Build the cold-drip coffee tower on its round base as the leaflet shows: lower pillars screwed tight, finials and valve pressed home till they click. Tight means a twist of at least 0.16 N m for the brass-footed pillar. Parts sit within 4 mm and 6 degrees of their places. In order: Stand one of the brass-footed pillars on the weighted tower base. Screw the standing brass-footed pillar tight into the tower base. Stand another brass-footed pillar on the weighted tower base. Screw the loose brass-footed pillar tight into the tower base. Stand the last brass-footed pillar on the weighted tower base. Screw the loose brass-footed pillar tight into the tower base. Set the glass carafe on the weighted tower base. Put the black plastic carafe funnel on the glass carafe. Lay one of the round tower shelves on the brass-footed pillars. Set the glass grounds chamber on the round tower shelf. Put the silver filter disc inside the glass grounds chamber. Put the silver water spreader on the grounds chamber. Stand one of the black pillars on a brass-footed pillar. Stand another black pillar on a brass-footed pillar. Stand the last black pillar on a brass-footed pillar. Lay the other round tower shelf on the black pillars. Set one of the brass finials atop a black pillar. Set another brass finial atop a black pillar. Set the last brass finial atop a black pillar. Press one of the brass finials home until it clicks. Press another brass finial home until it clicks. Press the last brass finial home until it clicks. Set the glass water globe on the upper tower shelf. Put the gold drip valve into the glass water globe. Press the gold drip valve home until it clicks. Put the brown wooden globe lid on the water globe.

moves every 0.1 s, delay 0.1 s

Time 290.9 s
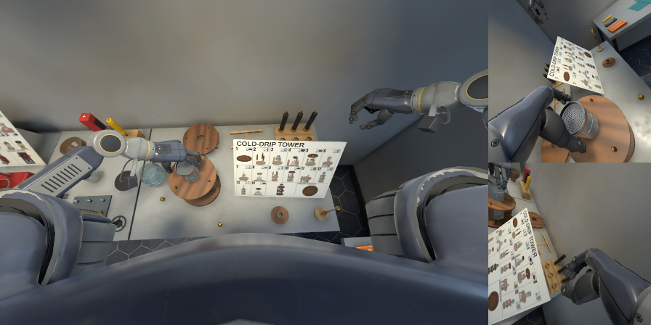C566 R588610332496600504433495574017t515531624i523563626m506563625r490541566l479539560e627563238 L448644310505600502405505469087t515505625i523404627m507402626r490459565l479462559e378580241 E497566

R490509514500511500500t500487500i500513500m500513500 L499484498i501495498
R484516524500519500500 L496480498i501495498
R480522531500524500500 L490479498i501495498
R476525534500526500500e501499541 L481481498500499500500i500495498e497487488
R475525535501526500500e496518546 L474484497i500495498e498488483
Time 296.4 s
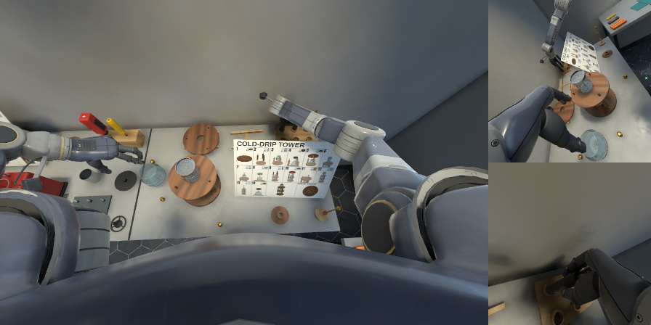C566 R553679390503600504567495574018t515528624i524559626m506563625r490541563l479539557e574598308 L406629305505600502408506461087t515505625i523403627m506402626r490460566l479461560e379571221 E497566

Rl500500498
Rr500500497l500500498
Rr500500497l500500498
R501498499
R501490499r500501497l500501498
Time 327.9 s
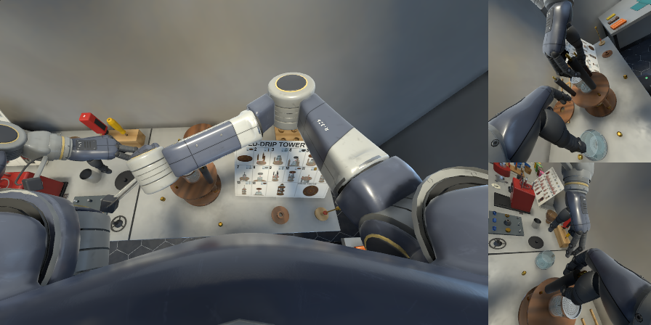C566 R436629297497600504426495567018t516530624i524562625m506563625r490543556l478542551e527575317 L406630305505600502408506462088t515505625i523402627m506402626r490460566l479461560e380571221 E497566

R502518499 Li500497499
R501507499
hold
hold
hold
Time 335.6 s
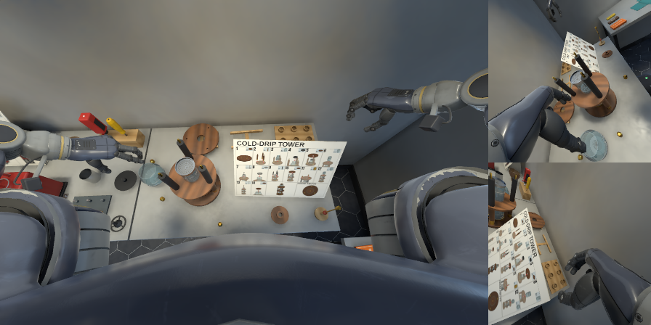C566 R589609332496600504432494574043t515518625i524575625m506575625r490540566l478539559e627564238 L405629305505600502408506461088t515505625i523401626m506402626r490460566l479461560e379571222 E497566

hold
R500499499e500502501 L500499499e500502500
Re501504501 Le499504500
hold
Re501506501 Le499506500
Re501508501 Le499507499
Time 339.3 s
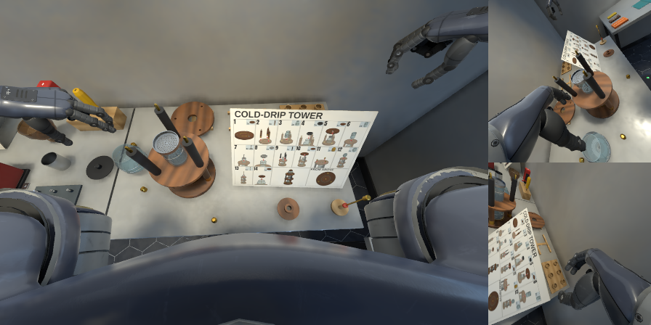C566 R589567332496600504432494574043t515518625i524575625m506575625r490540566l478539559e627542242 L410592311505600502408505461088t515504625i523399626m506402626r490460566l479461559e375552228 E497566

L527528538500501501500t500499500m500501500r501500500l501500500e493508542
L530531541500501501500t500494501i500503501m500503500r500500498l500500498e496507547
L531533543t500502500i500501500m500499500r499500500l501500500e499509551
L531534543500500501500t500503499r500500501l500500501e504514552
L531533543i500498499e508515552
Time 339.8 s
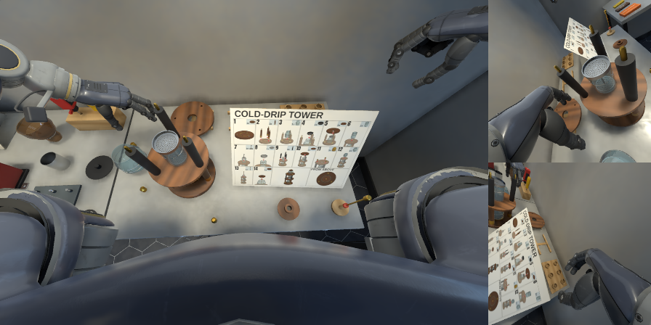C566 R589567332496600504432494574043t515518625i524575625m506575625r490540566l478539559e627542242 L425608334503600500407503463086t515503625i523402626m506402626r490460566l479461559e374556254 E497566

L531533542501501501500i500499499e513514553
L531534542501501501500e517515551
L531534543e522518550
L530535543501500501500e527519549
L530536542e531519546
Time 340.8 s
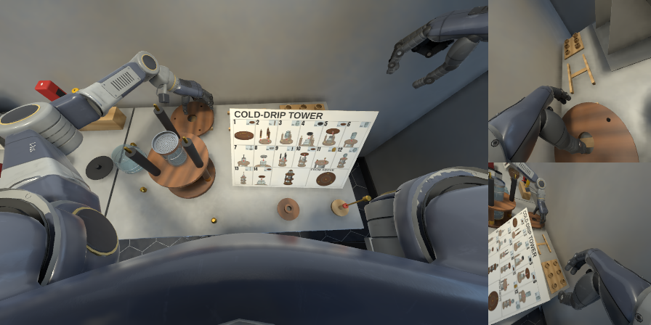C566 R589567332496600504432494574043t515518625i524575625m506575625r490540566l478539559e627542241 L456647377500600499406500465089t515506624i523401625m507401626r490460566l479461560e404577301 E497566

L504518507
L500510501
hold
hold
hold
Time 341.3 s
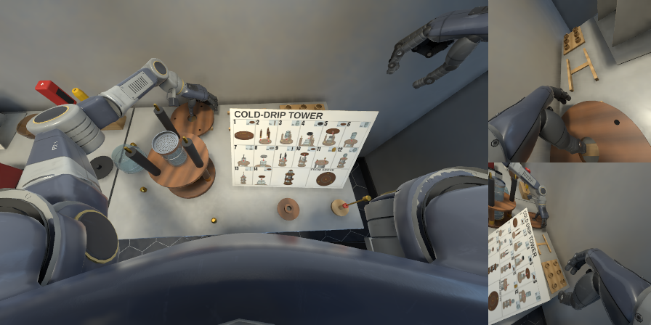C566 R589567332496600504432494574043t515518625i524575625m506575625r490540566l478539559e627542241 L457652379500600500406500465089t515506624i523401625m507401626r490460566l479461560e408580302 E497566

hold
hold
L499499499
L498499499
Le501496502
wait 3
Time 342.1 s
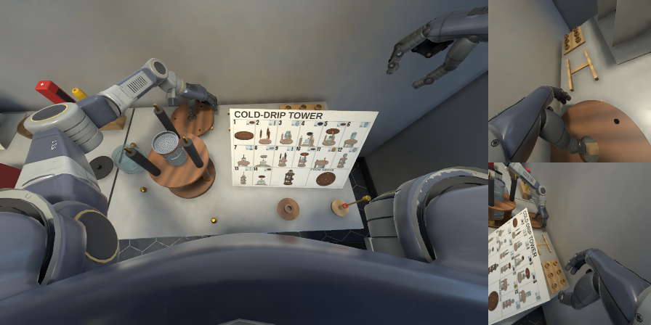C566 R589568332496600504432494574043t515518625i524575625m506575625r490540566l478539559e627542241 L457652379500600500406500465089t515506624i523401625m507401626r490460566l479461560e408579303 E497566

L500502499
L501506499
L501510499
L500513499
L499512499
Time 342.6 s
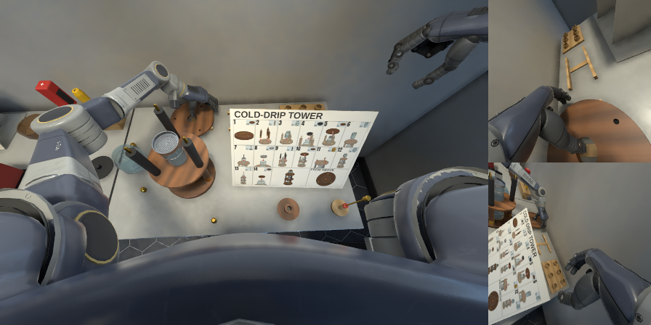C566 R589568332496600504432494574043t515518625i524575625m506575625r490540566l478539559e627542241 L457656379500600500406500465089t515506624i523401625m507401626r490460566l479461560e410581303 E497566

L499509499
L500505499
hold
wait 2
Lt500495500i500505500m500504500
hold
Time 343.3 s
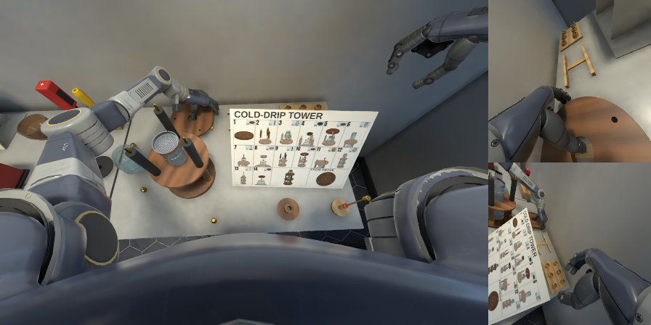C566 R589568332496600504432494574043t515518625i524575625m506575625r490540566l478539559e627542241 L457659379500600500406500465088t515505624i523402625m507402626r490460566l479461560e411583303 E497566

Lt500495500i500505500m500504500
Lt500495500i500505500m500504500
Lt500495500i500505500m500505500
Lt500495500i500505500
Lt500495500i500505500m500505500
Lt500499500i500501500m500500499
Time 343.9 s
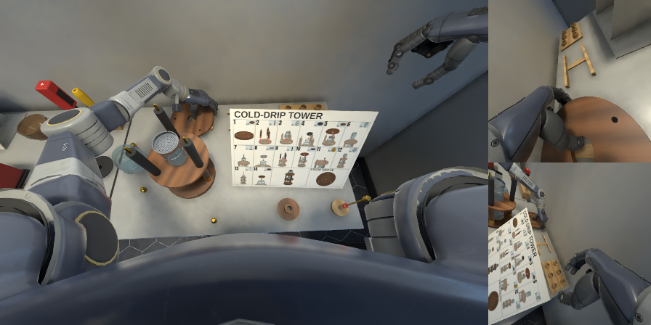C566 R589568332496600504432494574043t515518625i524575625m506575625r490540566l478539559e627542241 L457659379500600500406500465070t515496624i523410625m507410625r490460566l479461560e411583303 E497566

Lt501480499i500510500m500509499r500500498l500500498
Lt502461494i499519499m499518497r500500497
Lt504447486i498528497m499525495l501500497
Lt504449487r500500497l501499497
Lt504448485i498531496m500527494r500500497
Ll501500498
Lr500500497l500500498
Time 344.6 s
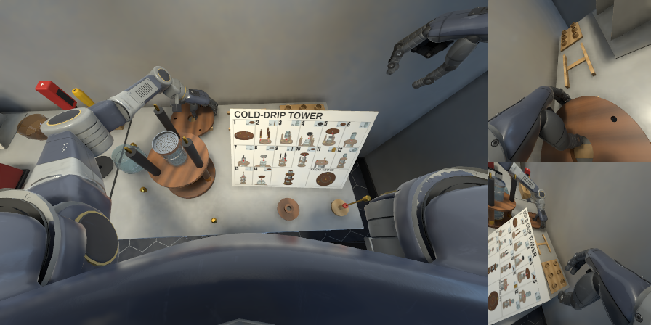C566 R589568332496600504432494574043t515518625i524575625m506575625r490540566l478539559e627542241 L457659379500600500406500465067t515493625i524411625m507411625r491460561l479460555e411583303 E497566

hold
L499499499500500500500m499527494r499500497l500500498
hold
Lr500499498l500499498
hold
hold
Lr499499499l500499499
hold
hold
Lt505448484r500499499
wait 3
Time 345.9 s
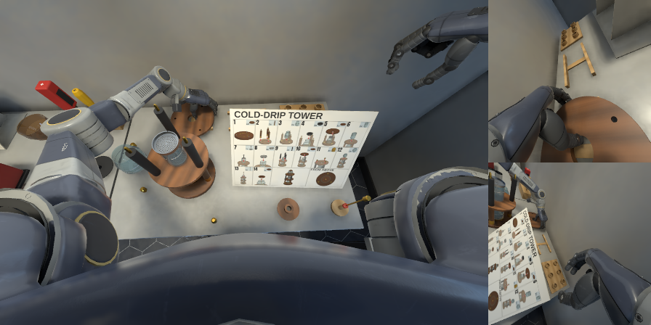C566 R589568332496600504432494574043t515518625i524575625m506575625r490540566l478539559e627542241 L457659379500600500406500465066t515493625i524411625m506411625r490458556l478459551e411583303 E497566

Le503509498
Le505515496
Le506516495
Le507515496
Le508514496
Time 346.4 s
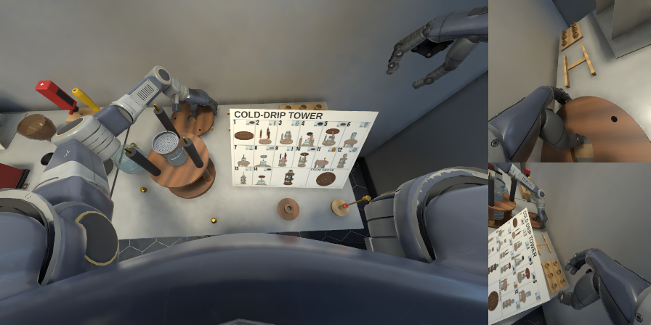C566 R589567332496600504432494574043t515518625i524575625m506575625r490540566l478539559e627542241 L457659379500600500406500465066t515493625i524411625m506411625r490458556l478459551e413589301 E497566

Le509513497
Le509513497
L500495498e506510498
L500488499e501503499
L499479499
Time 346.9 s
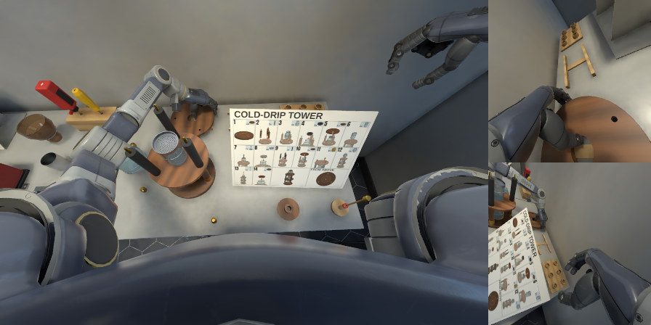C566 R589567332496600504432494574043t515518625i524575625m506575625r490540566l478539559e627542241 L457657379500600500406500465066t515493625i524411625m506411625r490458556l478459551e415595298 E497566

L499471499
L499463499
L500457499
L500451498
L500446496499499500500e488478505
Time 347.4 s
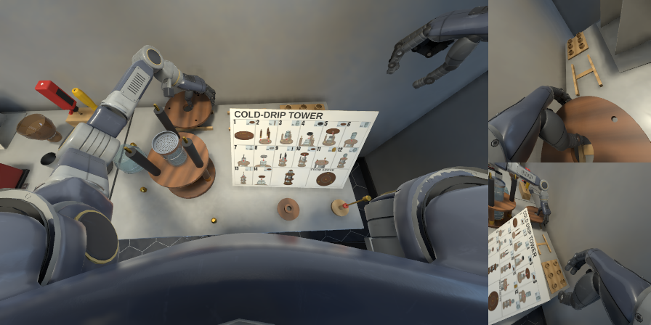C566 R589567332496600504432494574043t515518625i524575625m506575625r490540566l478539559e627542241 L457636379500600500406500465066t515493625i524411625m506411625r490458556l478459551e410589299 E497566

L500443494499498500500e488476505
L499443493500498500500e489477504
L499443491500497500500e490477503
L500444488500496501500e490477502
L500444485500496500500e490477501
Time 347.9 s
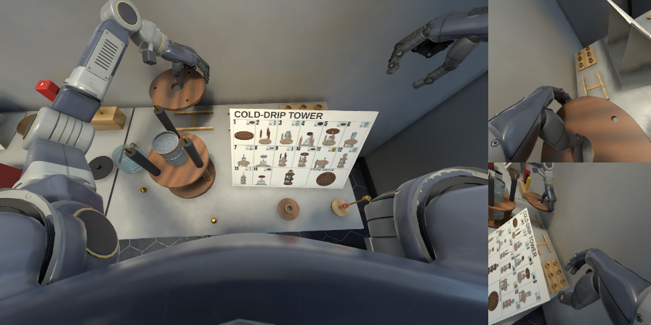C566 R589567332496600504432494574043t515518625i524575625m506575625r490540566l478539559e627542241 L457606375500600500408500460066t515493625i524411625m506411625r490458556l478459551e403577300 E497566

L499445482499495500500e489476499
L499446478499493500500e489476498
L499449475499491500500e488478495
L499452470500490500500e487481492
L499454465500489500500e486480490
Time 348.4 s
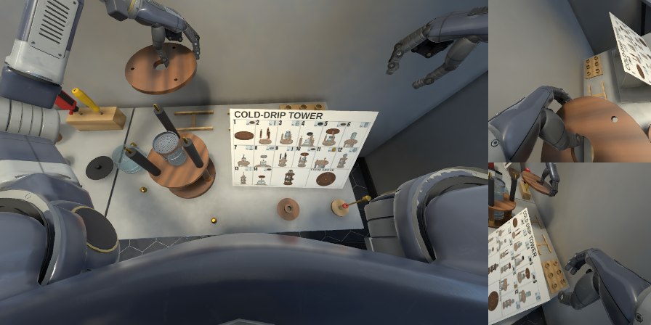C566 R589568332496600504432494574043t515518625i524575625m506575625r490540566l478539559e627542241 L457578363500600500415500447066t516493625i524411625m506411625r490458556l478459551e396566297 E497566

L499460460499487500500e482476485
L499467456499485500500e481476481
L498477455499484501500e482484479
L499486455499485500500e484490479
L499498458499486500500e485494479
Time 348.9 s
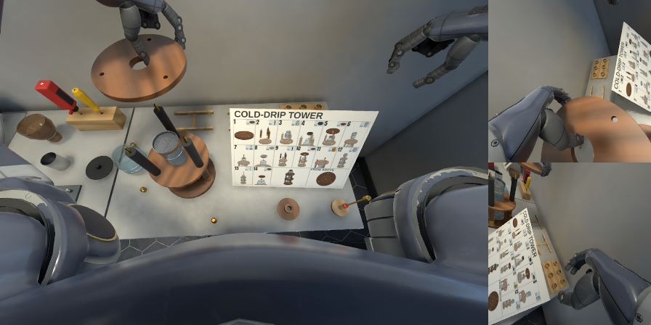C566 R589567332496600504432494574043t515518625i524575625m506575625r490540566l478539559e627542242 L457563340500600500433500426066t516493625i524411625m506411625r490458556l478459551e386556286 E497566

L499507461499487500500
L499516467499488500500
L499522472499490500500
L499526480499494500500
L499528488499497500500
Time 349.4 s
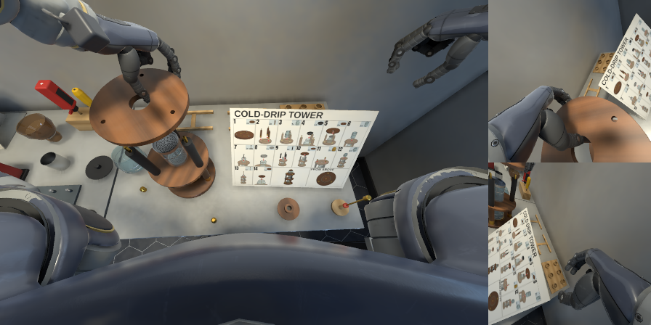C566 R589567332496600504432494573043t515518625i524575625m506575625r490540566l478539559e627542242 L457572324500600500449500414066t516493625i524411625m506411625r490458556l478459551e380560276 E497566

L499524494e497515490
L500518497500499500500e498510492
L500510498
hold
hold
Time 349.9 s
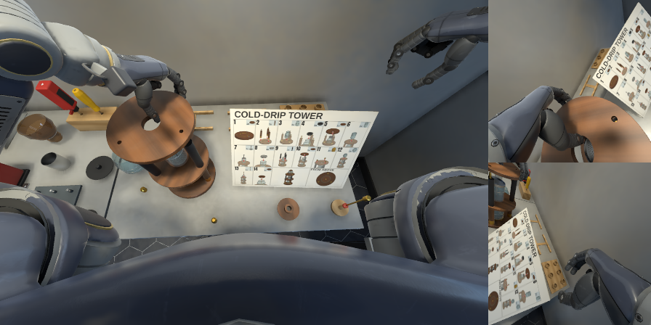C566 R589568332496600504432494574043t515518625i524575625m506575625r490540566l478539559e627542242 L457581322500600500450500413066t516493625i524411625m506411625r490458556l478459551e380567272 E497566

L499500500499500501500
L498502500498499501500
L498503499499499501500
L499504499
L500504498
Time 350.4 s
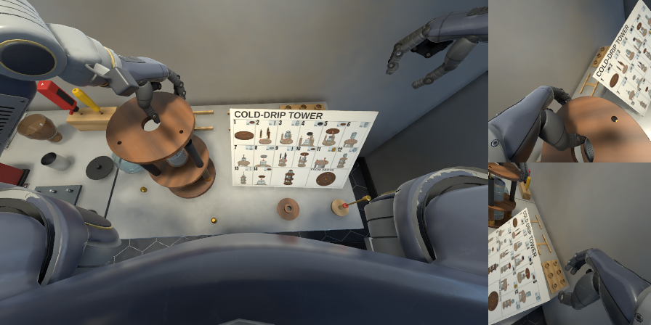C566 R589568332496600504432494574043t515518625i524575625m506575625r490540566l478539559e627542242 L456582323499600499451499413066t516493625i524411625m506411625r490458556l478459551e380567272 E497566

L500504498
L499504499i497531496m500526495r500499499
L499504499
hold
L500501499
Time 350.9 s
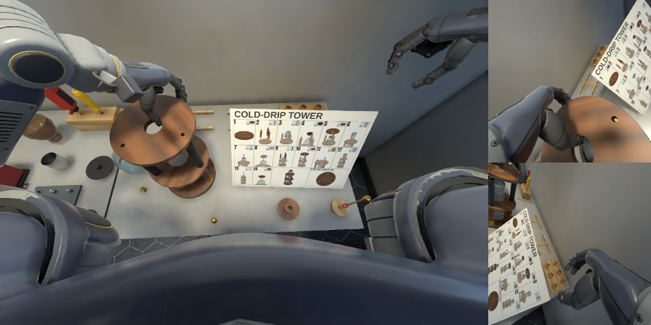C566 R589568332496600504432494574043t515518625i524575625m506575625r490540566l478539559e627542242 L456585322499600499451499413066t516493625i524411625m507411625r490457556l478459551e380569271 E497566

hold
hold
hold
L499504498
L499508498
L500508499
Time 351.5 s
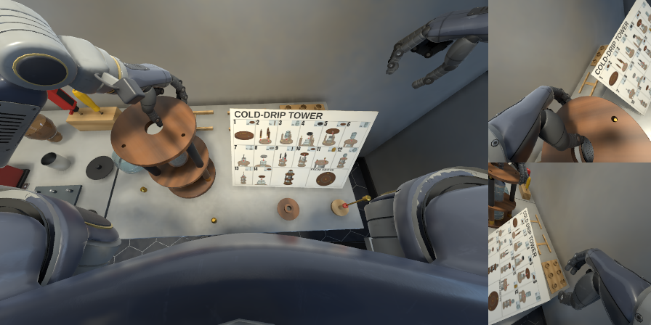C566 R589568332496600504432494574043t515518625i524575625m506575625r490540566l478539559e627542242 L456587322499600499451499413066t516493625i524411625m507411625r490457556l478459551e380571270 E497566

L500507499
hold
hold
hold
L499500499t501472496i498516499m500514498
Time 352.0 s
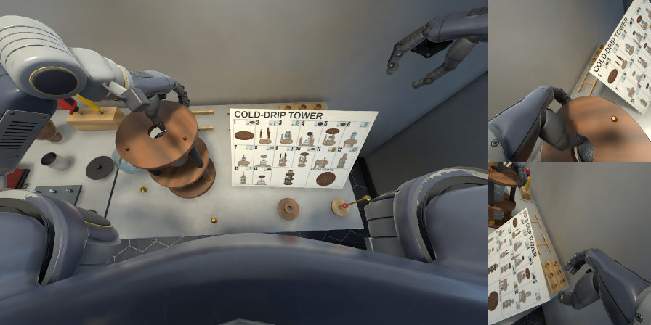C566 R589568332496600504432494574043t515518625i524575625m506575625r490540566l478539559e627542242 L456589323499600499451499413067t516493625i524411625m507411625r490457556l478459551e380572270 E497566

Lt500501500i500501500m500501500
Lt500501500i500498500m500499500
Lt500502500i500497500m500497500
Lt500502500i500496500m500496500
Lt500508499i500492500m500492500r500501502l500501502
Lt500514499i500486499m500485500r500503503l501503503
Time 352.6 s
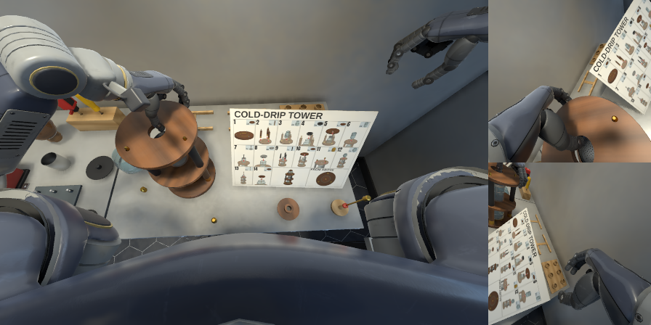C566 R589568332496600504432494574043t515518625i524575625m506575625r490540566l478539559e627542242 L456589323499600499451498413077t516499624i524406625m507406625r490457556l478459551e380572270 E497566

Lt500510500i500491500m500490500r500502506l501502505
Lt500503500i500498500m499497500r500501504
Li500505501m499504500r500500503l500500503
Lr500500502
Lt500498500r500500502l500500502
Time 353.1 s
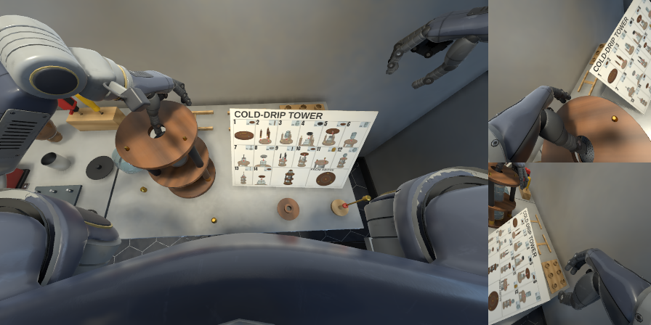C566 R589568332496600504432494574043t515518625i524575625m506575625r490540566l478539559e627542242 L456589323499600499451498413091t516507624i524400626m506400625r490459562l479461557e380572270 E497566

Lr500500502
Lt501500500r500500502l500500502
Lt499500500r500500502
Lt499500500r500500502
Lt499500500
Ll501500501
hold
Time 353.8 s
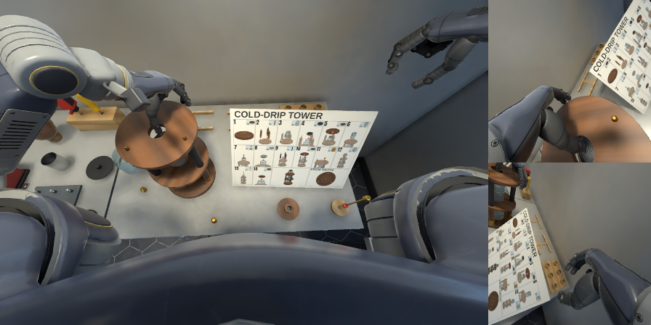C566 R589568332496600504432494574043t515518625i524575625m506575625r490540566l478539559e627542242 L456589323499600499451498413090t515506624i524401626m506400625r490459566l479461560e380572270 E497566

hold
R500498499 L500498499
R500494499e500495501 L500493499e499492500
R499488499e500488501 L500487499e499486499
R499482498e500482501 L499482498e500482499
R499477498e500479501 L499478498e500479500
R500472498e500476502 L499473499e500476502
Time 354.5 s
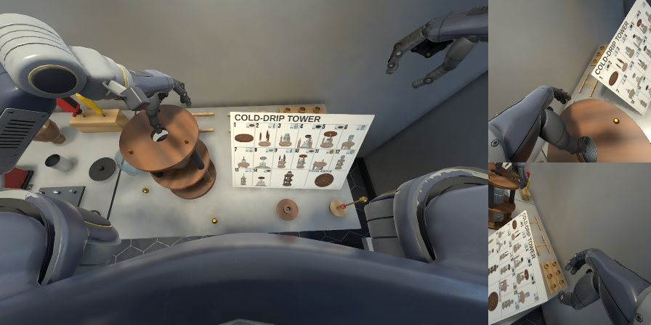C566 R589567332496600504432494573043t515518625i524575625m506575625r490540566l478539559e627541242 L456589322499600499451498413090t515506624i524401626m506400625r490459566l479461560e380570270 E497566

R500473499e500476502 L500474499e500476502
R499476499e500477502 L500476499e500477501
R499478499e500478501 L500478499e500478500
R500477499e500477501 L500477499e500478500
R500477499e500477501 L499477499e500478500
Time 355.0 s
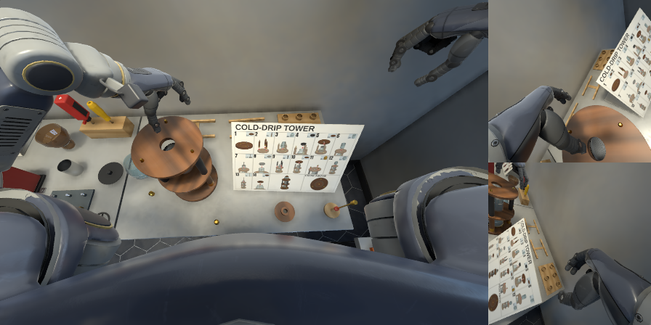C566 R589566332496600504432494573043t515518625i524575625m506575625r490540566l478539559e627541242 L456588322499600499451498413090t515506624i524401626m506400625r490459566l479461560e380569270 E497566

R500477499e500477501 L499476499e500478500
R499478499e500478501 L499478499e500478500
R499478499e500479501 L500479499e500479500
R499478498e500479501 L500479499e500479500
R500477498e500478501 L500477498e500478500
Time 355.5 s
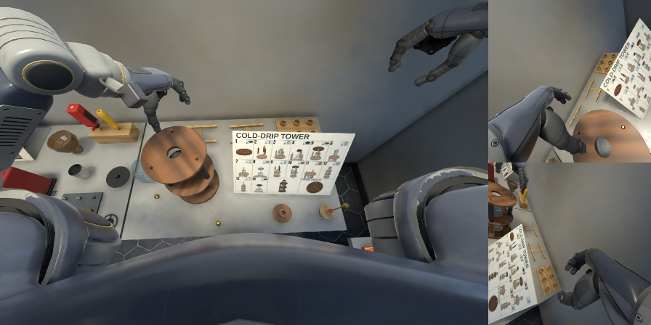C566 R589566332496600504432494574043t515518625i524575625m506575625r490540566l478539559e627541242 L456588323499600499451498413090t515506624i524401626m506400625r490459566l479461560e380569270 E497566

R500478498e500477501 L499477498e500478500
R500480499e500478500 L499480499e500480499
R499485499e500481500 L500486499e500484497
R499492499e500489500 L500492499e499491498
hold
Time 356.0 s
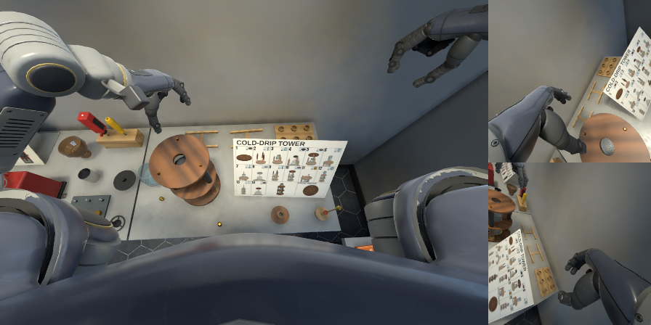C566 R589568332496600504432494574043t515518625i524575625m506575625r490540566l478539559e627542242 L456590323499600499451499413090t515506624i524401626m506400625r490459566l479461560e380572270 E497566

hold
hold
hold
hold
R494505494500498500500t500502500i500499500m500499500 L491498498
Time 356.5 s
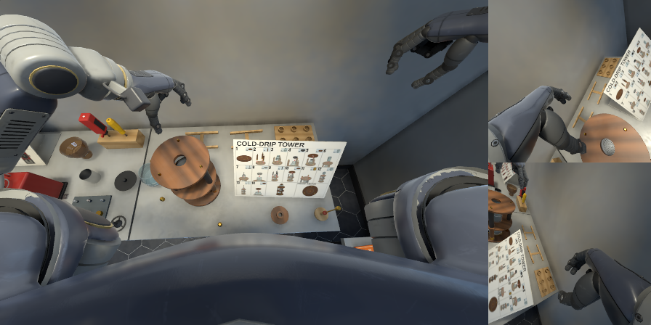C566 R589568332496600504432494574043t515518625i524575625m506575625r490540566l478539559e627542242 L456589323499600499451499413090t515506624i524401626m506400625r490459566l479461560e380571270 E497566

R486512490500495500500t500507499i500497500m500497499r500500499l501500499 L481497498501501499500
R477522486500492500500t500502500i500499500m500499500r500500501l501500500 L469497498501503499500
R469529482500489500500t500506499i500497500m500497499r500500499l500500499e502517496 L458496498501504499500
R463536478500487500500t500501500i500499500m500499500r500500501l500500501e501518497 L449496499502504499500
R460540476500486500500t500505499i499497499m500497499r500500499l500500499e502521496 L443496499502504499500
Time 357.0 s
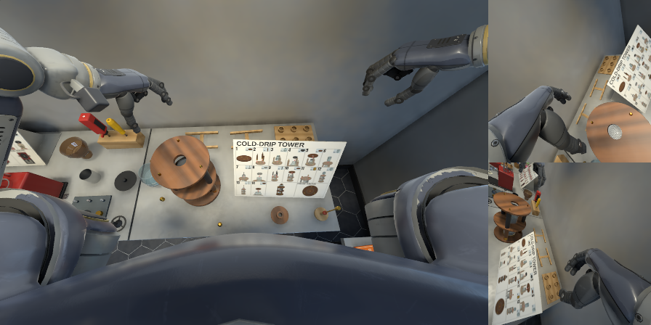C566 R576581325496600503421495561034t516524624i524572625m506572625r490540565l479539559e628550240 L438587323501600501447501416090t515506624i524400626m506400625r490459566l479461560e378579254 E497566

R459542475500486500500t499498500i499500500m500500501r500500501l500500501 L440498499502504499500
R459542475500486500500i500501500 L441500499502504499500
R459542475500486500500i501501501e500521507 L448504499501504499500e502508483
R460541476500486500500e500518511 L457506499501504500500e500502488
R460542476500485500500e500518517 L471509499
